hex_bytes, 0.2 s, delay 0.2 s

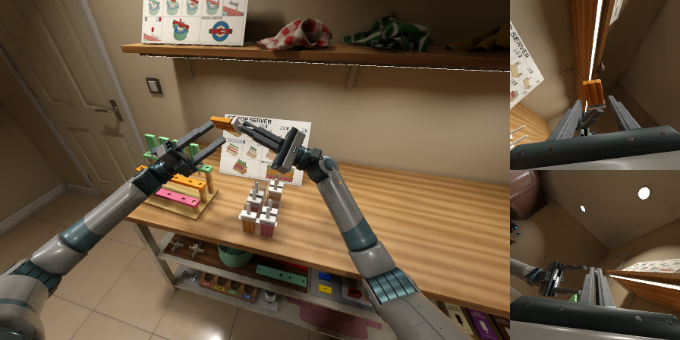R -26 242 522, -88 -42 23, 43 -50 75, 5. L -120 272 544, 82 -47 33, -34 -86 -38, 64. Base. Head 14 37. Camera 1490, 0 60 80, 100 0 0

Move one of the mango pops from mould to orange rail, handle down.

802804806800800800FFF8008008008088077FE7F3800800800800800
